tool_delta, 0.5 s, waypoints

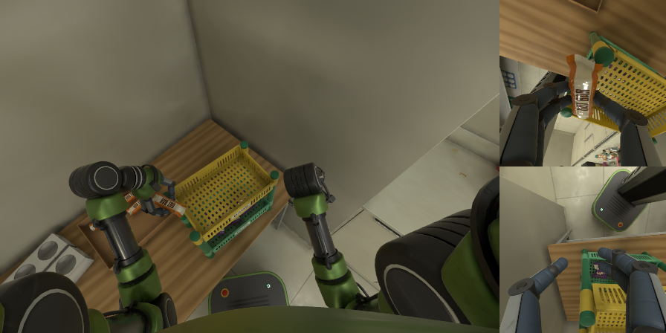R 175 703 295, 1 100 0, -67 0 -74, 44, tips 0 -31 146, 12 30 146, -12 30 147. L -251 648 252, 19 97 -13, 47 3 88, 26, tips 0 19 145, 12 -26 146, -12 -22 147. Base. Camera 1021, 0 86 51, 100 0 0

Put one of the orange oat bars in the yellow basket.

R500499500500500500501t500499500i500500500m500500500 L457591523521499540485t500496499i500501500m500505499 B500500500
